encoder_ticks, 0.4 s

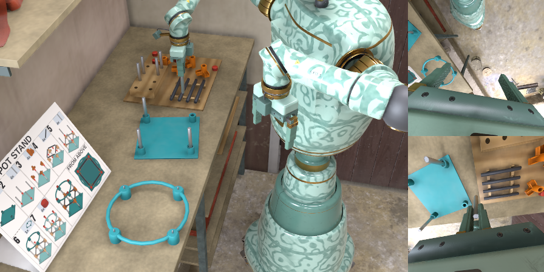R joints 114 80 -124 125 -123 91 50, 343 -369 180, 1 0 -100, -53 -85 0, 11. L joints 147 60 -120 131 154 -107 111, 312 253 379, 0 0 -100, -23 97 0, 110. Torso joints 416. Base. Camera 807 1109 1228, -26 -71 -66, -93 37 -4
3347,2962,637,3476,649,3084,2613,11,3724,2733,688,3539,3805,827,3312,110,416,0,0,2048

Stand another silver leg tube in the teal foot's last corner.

3241,2831,659,3540,614,3001,2853,0,3724,2733,688,3539,3806,828,3313,110,416,0,0,2048
